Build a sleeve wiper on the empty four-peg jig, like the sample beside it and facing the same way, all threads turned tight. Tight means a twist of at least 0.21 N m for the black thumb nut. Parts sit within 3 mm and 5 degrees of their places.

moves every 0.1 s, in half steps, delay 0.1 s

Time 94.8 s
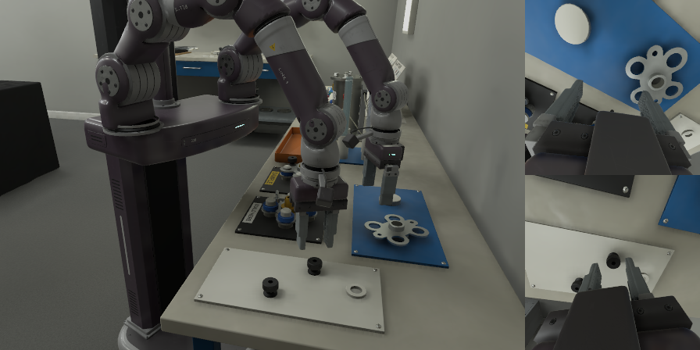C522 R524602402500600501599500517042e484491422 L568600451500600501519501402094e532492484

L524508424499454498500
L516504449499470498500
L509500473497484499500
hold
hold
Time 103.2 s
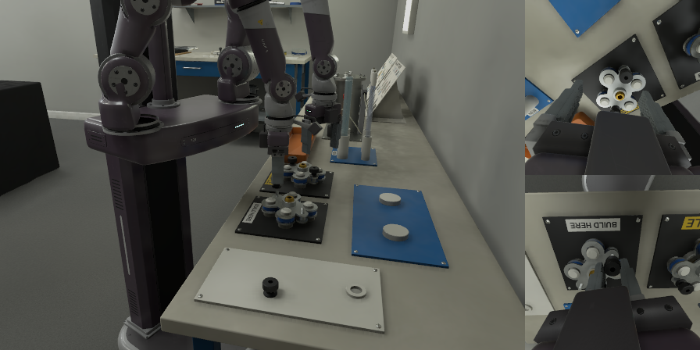C522 R509596469500600500506500600027e477477462 L541589509500600499415500448094e517467518

hold
R497498499
L499498498
hold
hold
L497498499
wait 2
R497506499
R500514500499500498500
R500516500
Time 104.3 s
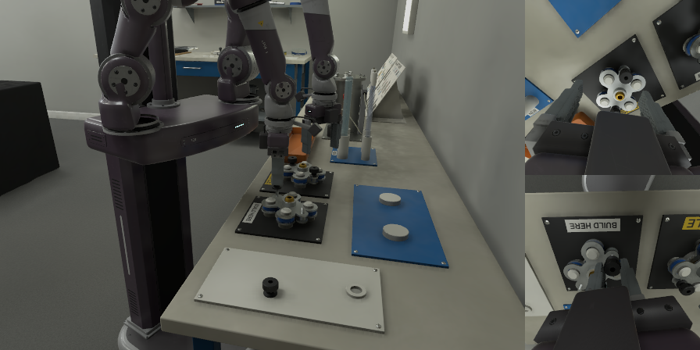C522 R508597469499600500507500600027e477477462 L541589509500600500415500448094e517467517

R500514500
R497512499
R497512499
R497506499
hold
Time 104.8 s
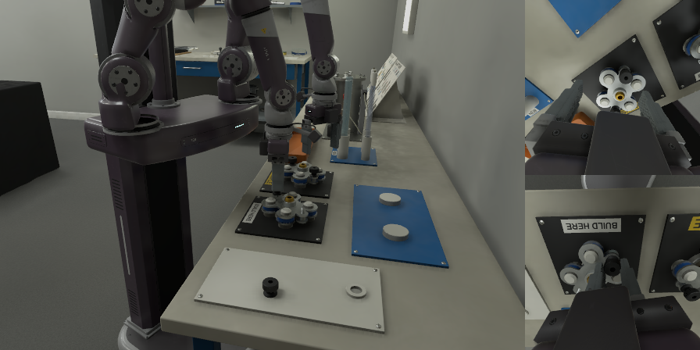C522 R509601469500600500507500600027e480480463 L541589509500600500415500448094e517467517

hold
hold
R497498499500500500510
R497498499500500500508
hold
hold
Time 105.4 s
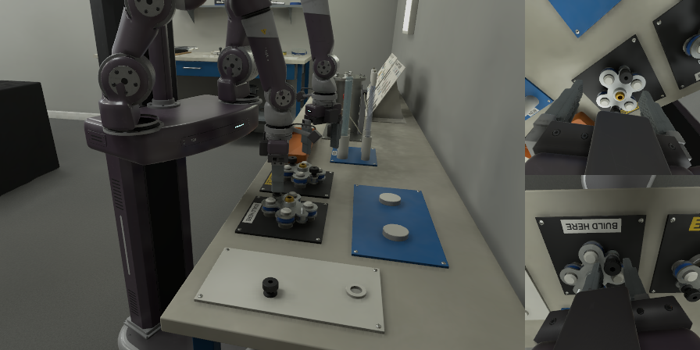C522 R509601469500600500507500600035e480480463 L541589509500600500415500448094e517467517

R497500499500498500500
R497504499500494500500
R497504499500494500500
hold
R498500501500526500480
R498500501500574500500
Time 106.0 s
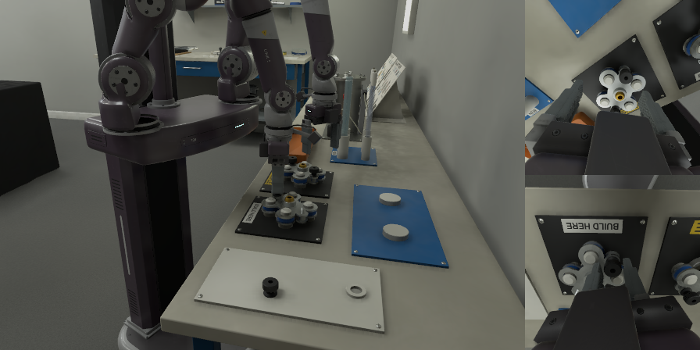C522 R509602469500600500503500600035e480481463 L541589509500600500415500448094e517467517

R497500499500610500500
R497500499500622500500
R497500499500624500500
R497500499500624500500
R497500499498624501500
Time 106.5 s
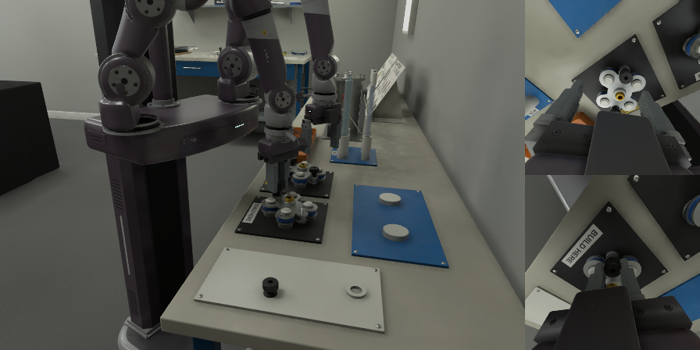C522 R509602469500600500581500559027e480481463 L541589509500600500415500448094e517467517

R497500499498624501500
R498500501500624500500
R498500501500624500500
R498500501500624500500
R498500501500624500500
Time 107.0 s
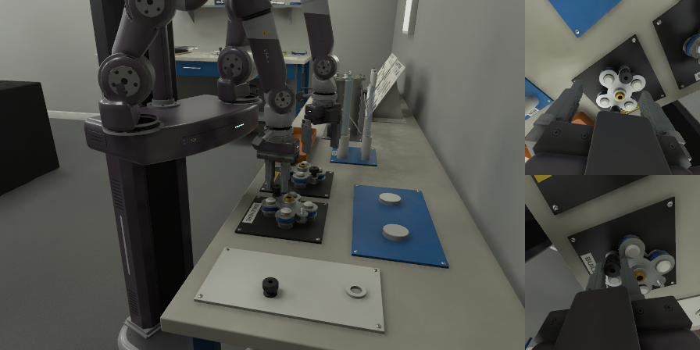C522 R509602469500600500588500453027e480481463 L541589509500600500415500448094e517467517

R498500501500624500500
R498500501500624500500
R497500499500624500500
R497500499500624500500
R497500499500624500500
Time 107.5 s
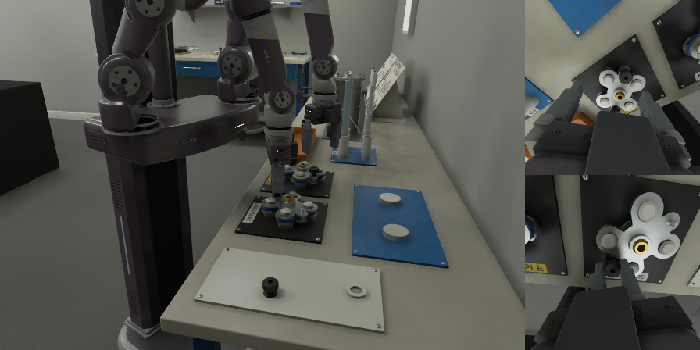C522 R509602469500600500495500400027e480481463 L541589509500600500415500448094e517467517

R497500499500624500500
R497500499500624500500
R497500499500624500500
R497500499500624500500
R497500499500624500500
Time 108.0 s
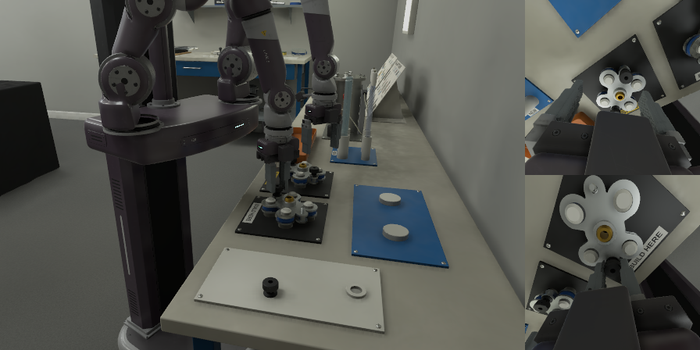C522 R509602469500600500408500461027e480481463 L541589509500600500415500448094e517467517

R497500499500624500500
R497500499500624500500
R497500499500624500500
R497500499500624500500
R497500499500596500500
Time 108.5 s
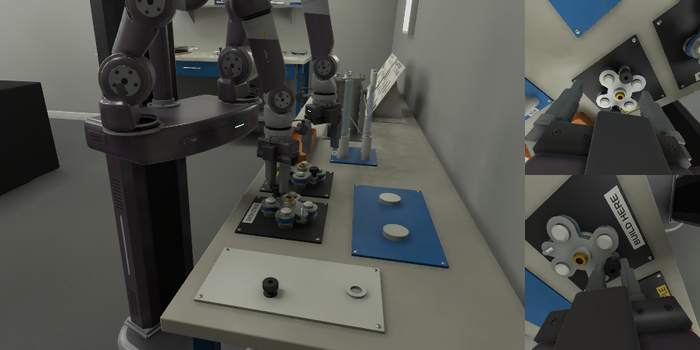C522 R509602469501600500425500566027e480481463 L541589509500600500415500448094e517467517

R497500499500548500500
hold
hold
hold
R497500499500450500510
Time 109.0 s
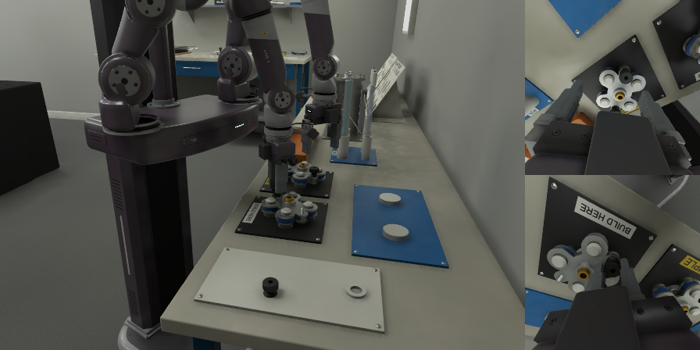C522 R509602469501600500461500592027e480481463 L541589509500600500415500448094e517467517

R497500499500400500508
R497500499500378500500
R497498499500378500500
R500498500500376500500
R500498500500376500500
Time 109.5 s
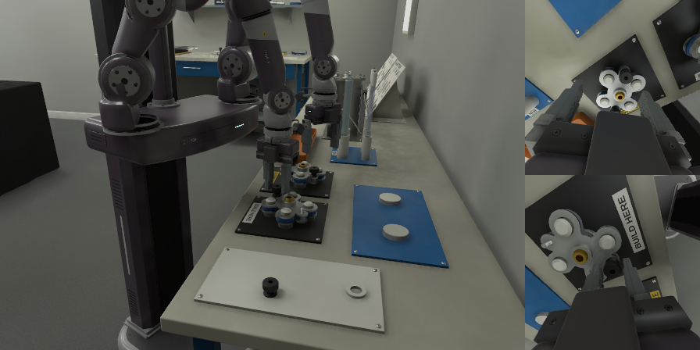C522 R508602469500600500407500537035e480481463 L541589509500600500415500448094e517467517

R497498499500376500500
R497498499501376502500
R497498499501376502500
R497500499500376500500
R497500499500376500500
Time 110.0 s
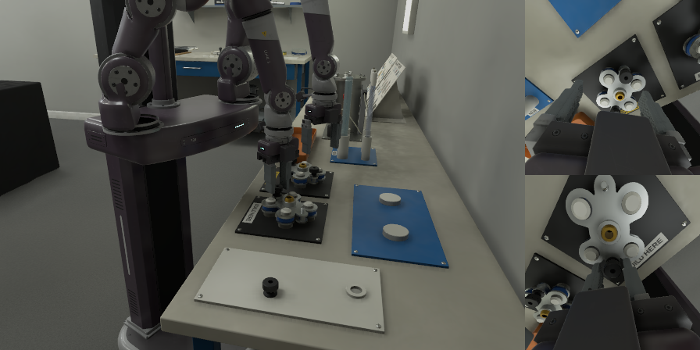C522 R509602469500600500427500432035e480481463 L541589509500600500415500448094e517467517

R498498501500376500500
R500498500500376500500
R499498498500376500500
R497498499500378500500
R497498499500378500500
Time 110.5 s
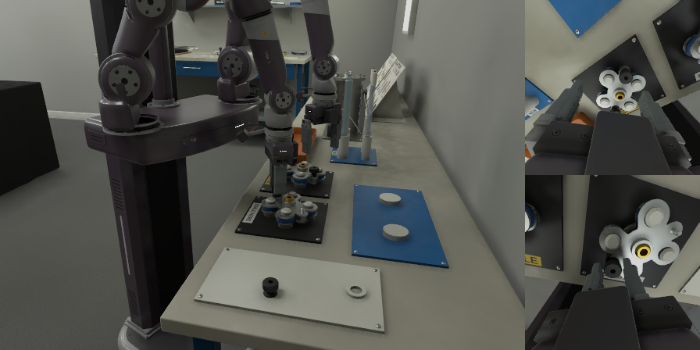C522 R509602469500600500530500405035e480481463 L541589509500600500415500448094e517467517

R497500499500376500500
R497500499500376500500
R497498499500376500500
R497498499500376500500
R497498499500376500500
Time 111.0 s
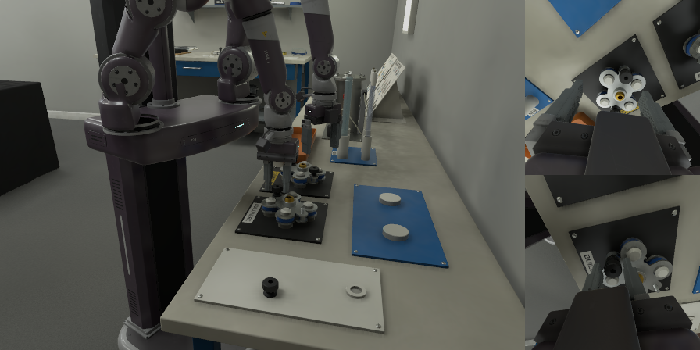C522 R509602469500600500599500486035e480481463 L541589509500600500415500448094e517467517

R498498501500376500500
R500498500500376500500
R499500498500376500500
R497500499501376502500
R497498499501386502500
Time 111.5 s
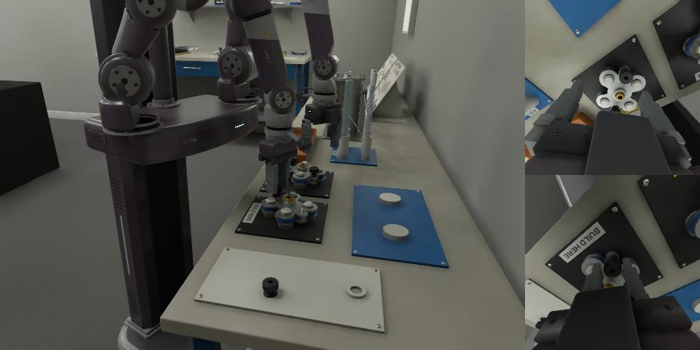C522 R509602469500600499555500583035e481481463 L541589509500600500415500448094e517467517

R497498499502428499500
R497498499502480499480
R497500499500544500500
R497498499500596500500
R497498499500620500500
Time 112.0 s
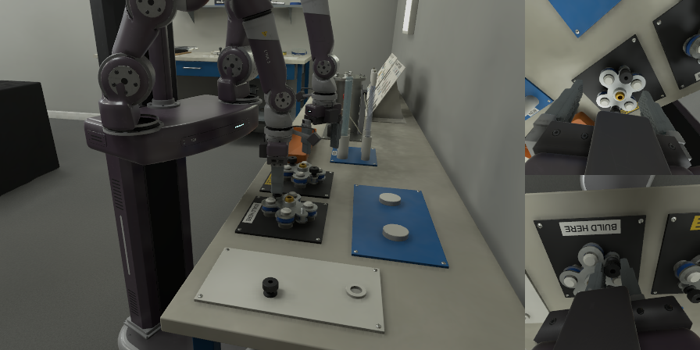C522 R509602469500600500517500599027e481481463 L541589509500600500415500448094e517467517

R497498499498624501500
R497498499498624501500
R497500499500624500500
R497498499498624501500
R497498499498624501500
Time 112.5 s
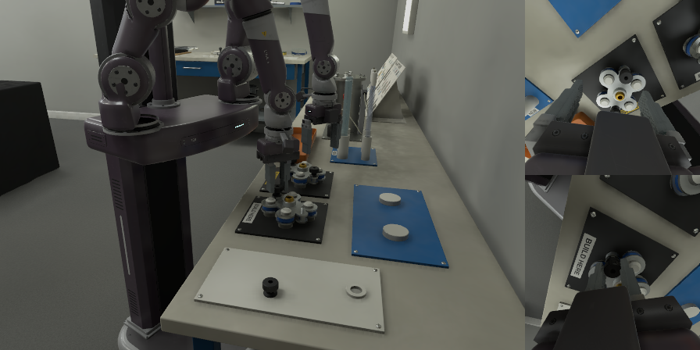C522 R509602469500600500596500529027e481481463 L541589509500600500415500448094e517467517

R497500499498624501500
R497500499500624500500
R497500499500624500500
R497500499500624500500
R497500499500624500500
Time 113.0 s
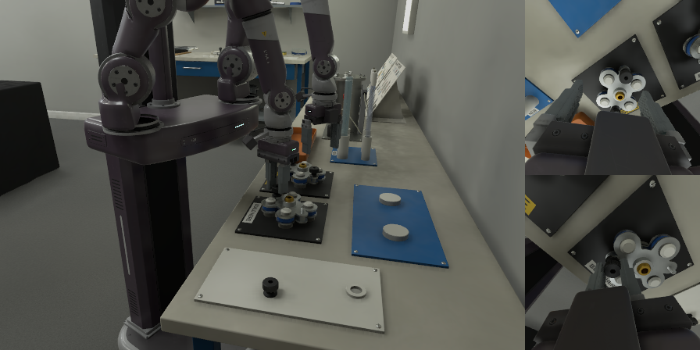C522 R509602469500600500567500426027e481481463 L541589509500600500415500448094e517467517

R497500499500624500500
R498500501500624500500
R498500501500624500500
R498500501500624500500
R498500501500624500500
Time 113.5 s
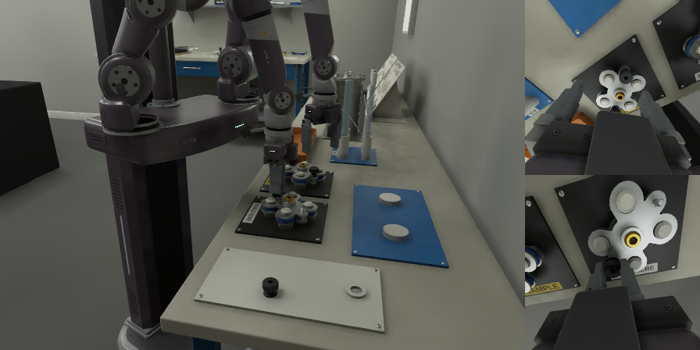C522 R509602469500600500462500407027e481481463 L541589509500600500415500448094e517467517

R498500501500624500500
R497500499500622500500
R497500499500624500500
R497500499500624500500
R498500501500624500500
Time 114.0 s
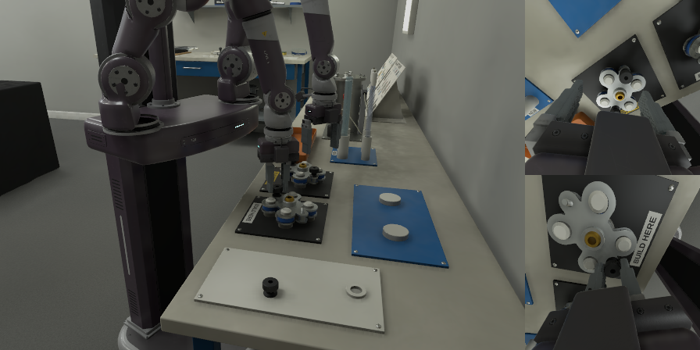C522 R509602469500600500400500494027e481481463 L541589509500600500415500448094e517467517

R498500501500624500500
R497500499500624500500
R497500499500616500500
R497500499500574500500
R497500499500528500500
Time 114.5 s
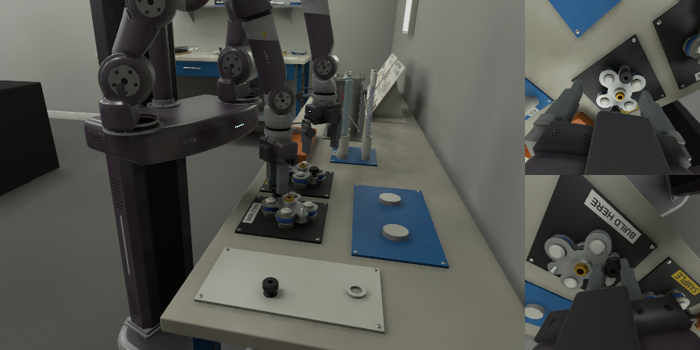C522 R509602469500600500450500586027e481482463 L541589509500600500415500448094e517467517

hold
hold
R497500499500450500510
R497500499500400500508
R500498500500378500500
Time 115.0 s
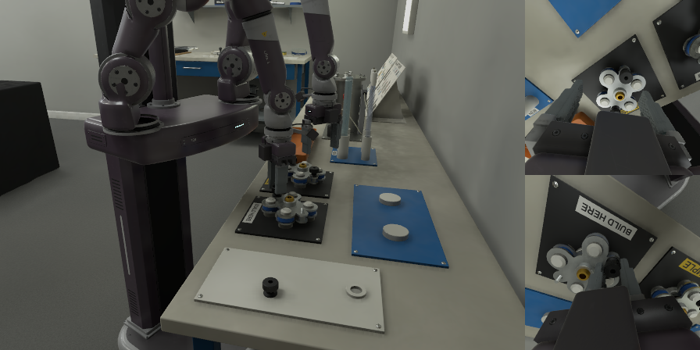C522 R508602469500600500450500586031e480482463 L541589509500600500415500448094e517467517

R500498500500376500500
R498498501500376500500
R497498499500376500500
R499498498500376500500
R499498498501376502500
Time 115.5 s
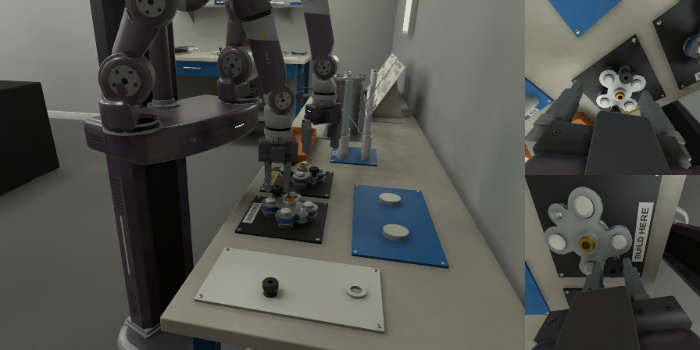C522 R509602469500600500400500492035e480482463 L541589509500600500415500448094e517467517

R497498499501376502500
R497500499502376499500
R497500499502376499500
R497498499500376500500
R498498501500376500500
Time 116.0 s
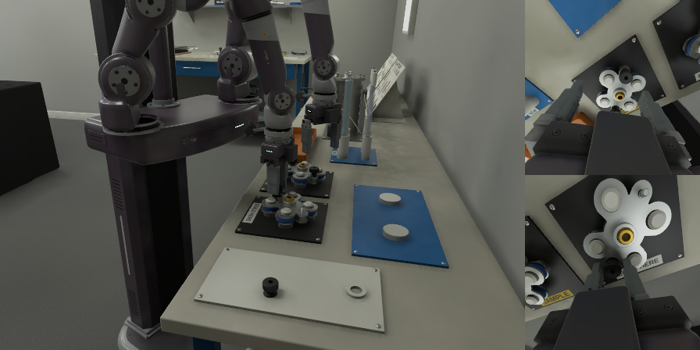C522 R509602469500600500464500407035e481482463 L541589509500600500415500448094e517467517

R498498501500376500500
R497498499500376500500
R497498499500376500500
R497500499500376500500
R499500498500378500500
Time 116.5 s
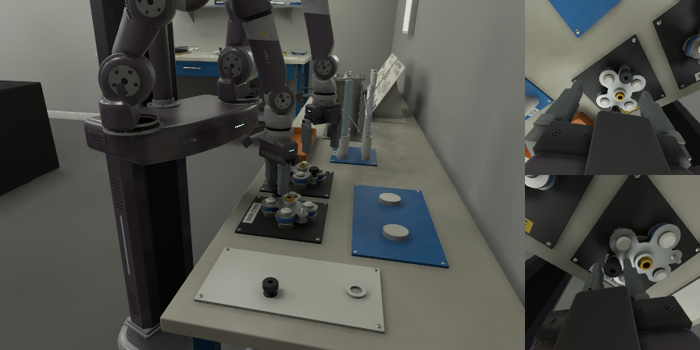C522 R508602469500600500569500427035e480482463 L541589509500600500415500448094e517467517

R499498498500378500500
R497498499500376500500
R498498501502376499500
R498498501502376499500
R497498499500376500500
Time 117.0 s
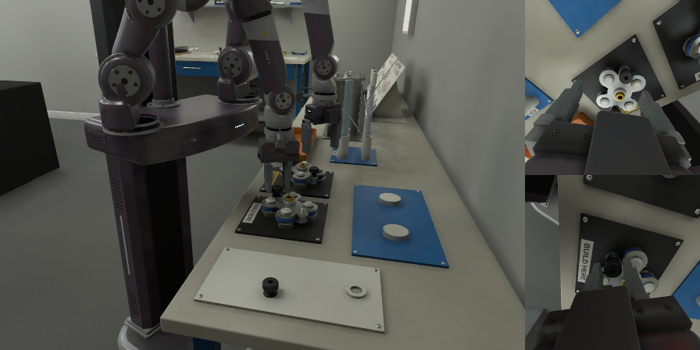C522 R509602469500600500595500530035e481482463 L541589509500600500415500448094e517467517

R497500499500376500500
R497500499500376500500
R499498498502384499500
R497498499502426499500
R497498499500480500480
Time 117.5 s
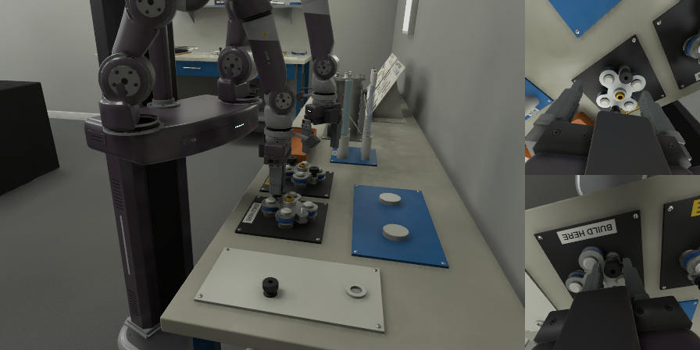C522 R509602469500600500515500599035e481482463 L541589509500600500415500448094e517467517

R498498501500546500500
R500498500499596498500
R499498498499620498500
R497498499500624500500
R497498499500624500500
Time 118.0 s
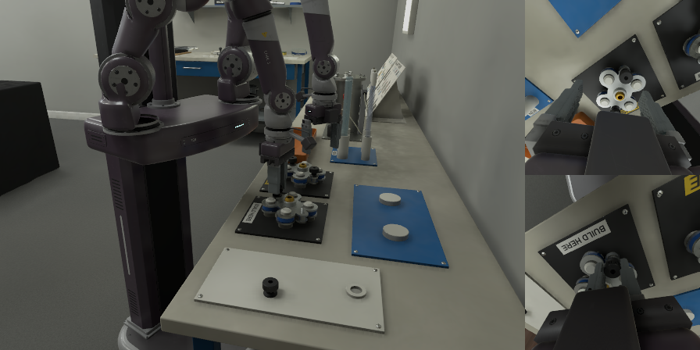C522 R509602469500600500556500583027e480482463 L541589509500600500415500448094e517467517

R497498499500624500500
R497498499500624500500
R497498499498624501500
R497498499498624501500
R497498499500624500500
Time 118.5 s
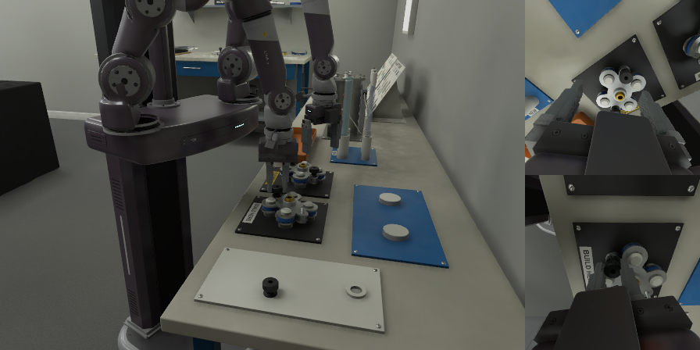C522 R509603469500600500599500485027e480482463 L541589509500600500415500448094e517467517

R497498499500624500500
R497498499500624500500
R497498499500624500500
R497498499500624500500
R497498499500624500500
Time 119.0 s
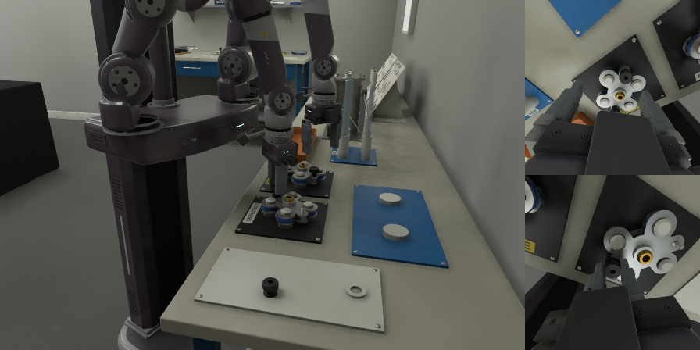C522 R509603469500600500529500404027e480482463 L541589509500600500415500448094e517467517

R497498499500624500500
R497498499500624500500
R498498501500624500500
R498498501500624500500
R498498501500624500500
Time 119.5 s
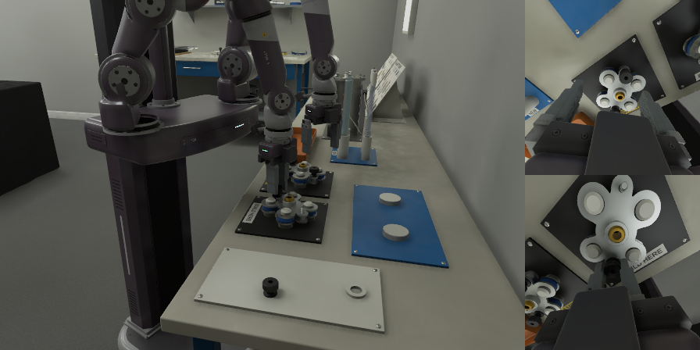C522 R509603469500600500426500433027e480482463 L541589509500600500415500448094e517467517

R497498499500624500500
R497498499500624500500
R497498499500624500500
R497498499500624500500
R498498501500624500500
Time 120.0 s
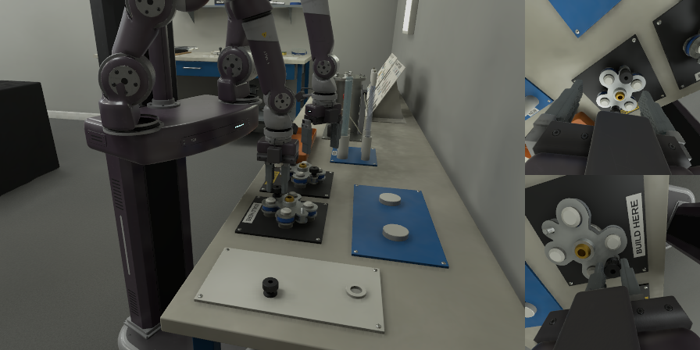C522 R509603469500600500407500538027e480482463 L541589509500600500415500448094e517467517

R498498501500616500500
R497498499500574500500
R497498499500528500500
hold
hold
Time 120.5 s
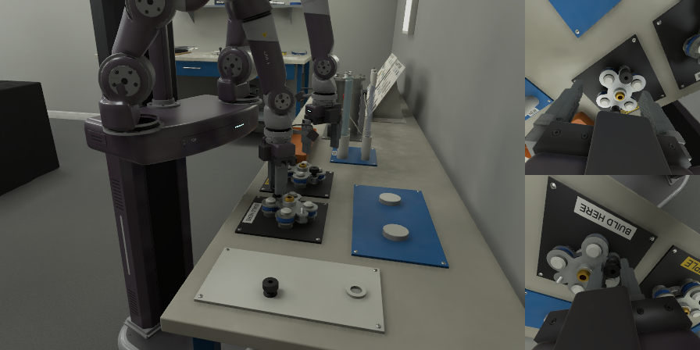C522 R509603469500600500461500592027e480482463 L541589509500600500415500448094e517467517

R497498499500450500510
R497498499500400500508
R497498499500378500500
R499498498500376500500
R500500500500376500500
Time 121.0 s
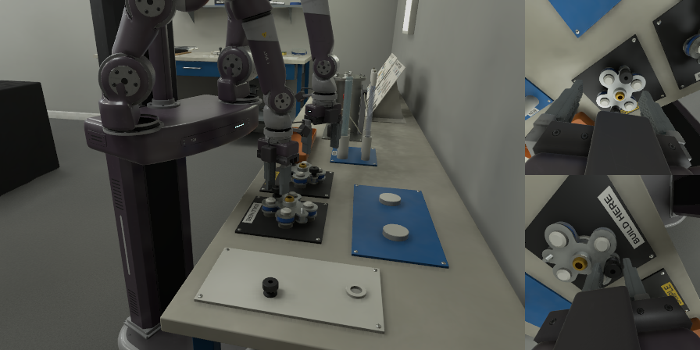C522 R508603469500600500417500556035e480482463 L541589509500600500415500448094e517467517

R498500501501378502500
R497498499501376502500
R497498499500376500500
R497498499500376500500
R497498499500376500500
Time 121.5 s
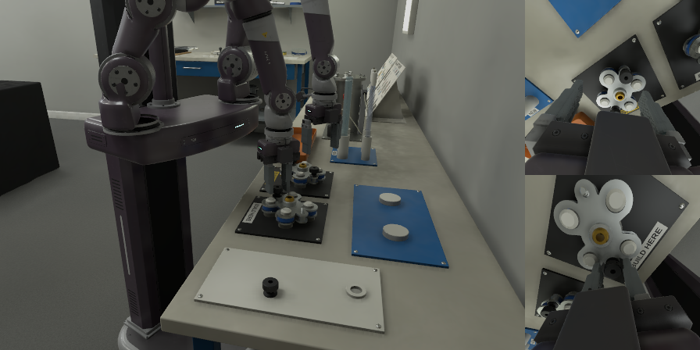C522 R509603469500600500413500450035e481482463 L541589509500600500415500448094e517467517

R497498499500376500500
R497500499500376500500
R497500499500376500500
R497498499500376500500
R498498501500376500500
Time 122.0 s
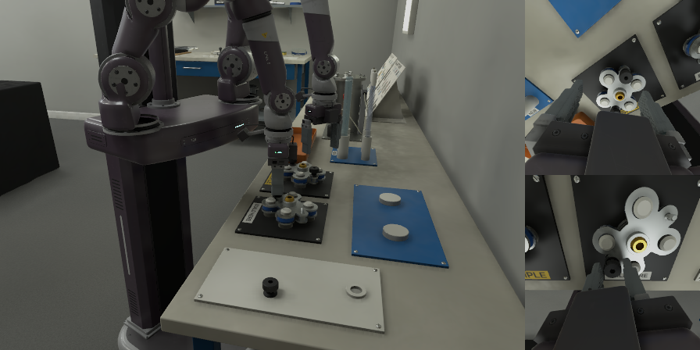C522 R509603469500600500508500400035e481482463 L541589509500600500415500448094e517467517

R500498500501376502500
R499498498500378500500
R497498499500378500500
R496500501500376500500
R497500499500376500500
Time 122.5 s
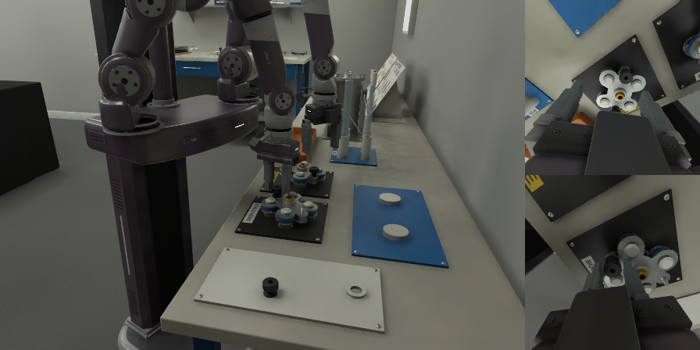C522 R509603469500600500593500464035e481482463 L541589509500600500415500448094e517467517

R497498499500376500500
R499498498500376500500
R500498500502376499500
R498498501502376499500
R497498499500376500500
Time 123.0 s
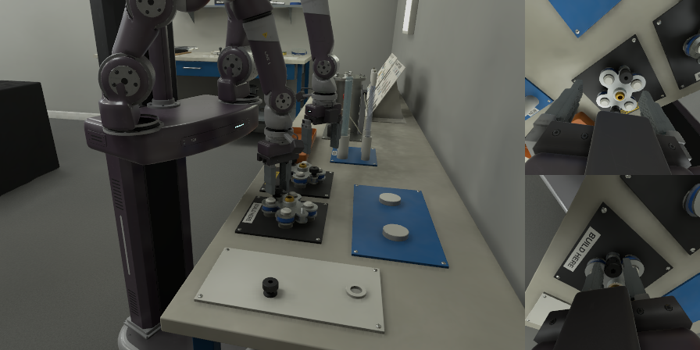C522 R509603469500600500573500569035e481482463 L541589509500600500415500448094e517467517

R497498499500384500500
R497498499500426500500
R497500499500480500480
R499500498500546500500
R499498498500596500500
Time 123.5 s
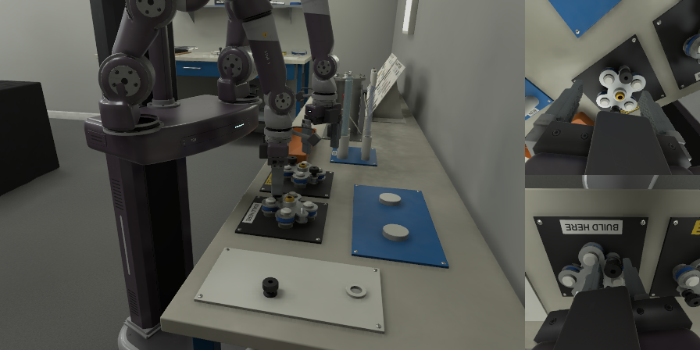C522 R508603469500600500505500600027e481482463 L541589509500600500415500448094e517467517

R499500498500620500500
R499500498499624498500
R499500498499624498500
R497500499500624500500
R497500499500624500500
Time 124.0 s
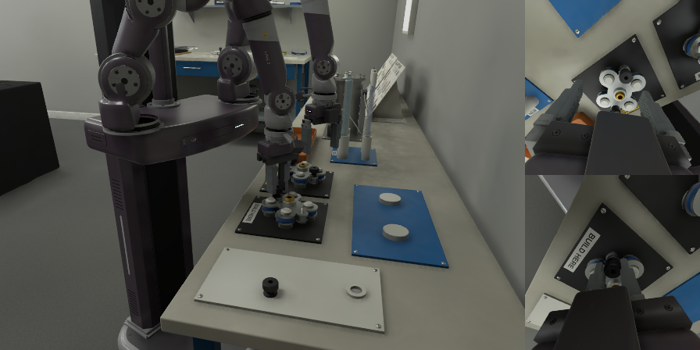C522 R509603469500600500587500550027e481482463 L541589509500600499415500448094e517467517

R497500499500624500500
R497500499500624500500
R497500499498624501500
R497500499498624501500
R497500499500624500500
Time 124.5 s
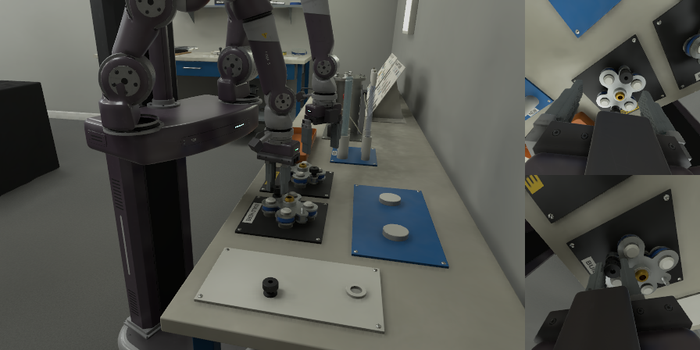C522 R509603469500600500582500443027e481482463 L541589509500600500415500448094e517467517

R497500499500624500500
R497500499500624500500
R496500501500624500500
R496500501498624501500
R496500501498624501500 L497498499
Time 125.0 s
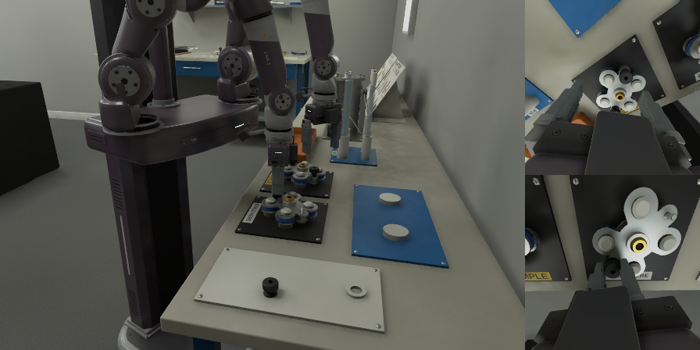C522 R509603469500600501484501401027e481482463 L541589509500600500415500448094e517467517

R497500499498624501500
R497500499500624500500
R497500499500624500500
R498500501500624500500
R498500501500624500500
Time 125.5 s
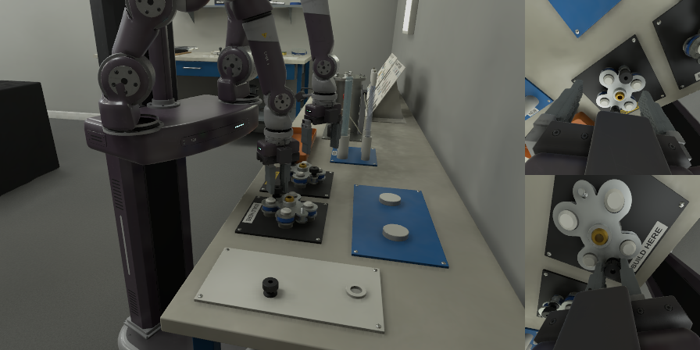C522 R509603469500600500404500472027e481482463 L541589509500600500415500448094e517467517

R498500501500624500500
R498500501500624500500
R498500501500624500500
R498500501500616500500
R500500500500574500500
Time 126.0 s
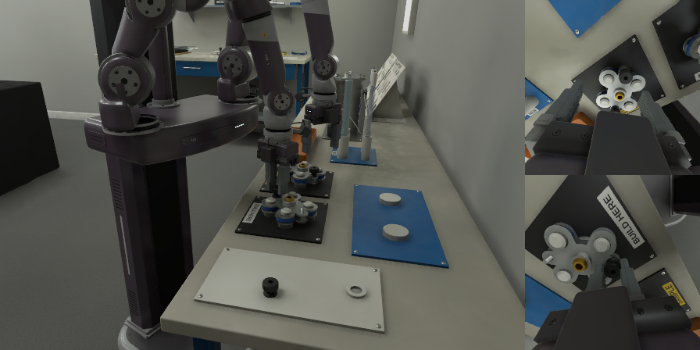C522 R508603469501600500433500574027e481482463 L541589509500600500415500448094e517467517

hold
hold
R500500500500500500500
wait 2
R500500500500450500510
R500500500500402500508
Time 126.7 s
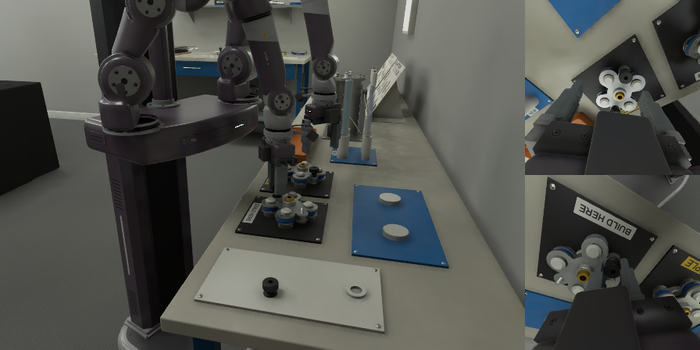C522 R508603469500600500461500592027e481482463 L541589509500600500415500448094e517467517

R497498499500380500500
R497498499500378500500
R497498499500378500500
R497498499500378500500
R497498499500378500500
